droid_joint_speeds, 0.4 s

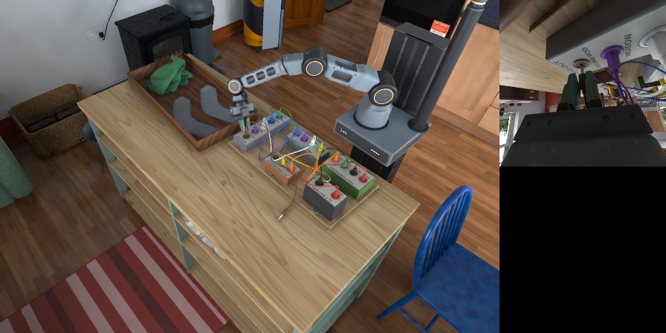R joints 46 64 55 27 77 -127, 514 -347 107, 16 48 -86, -95 32 0, 13. Torso joints 570. Base. Camera 1293 562 1171, -45 -50 -74, -75 66 1

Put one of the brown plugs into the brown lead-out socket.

[0.00, 0.10, -0.05, 0.00, -0.04, -0.02, 1.00, 0.000, 0.000, 0.000, 0.000]
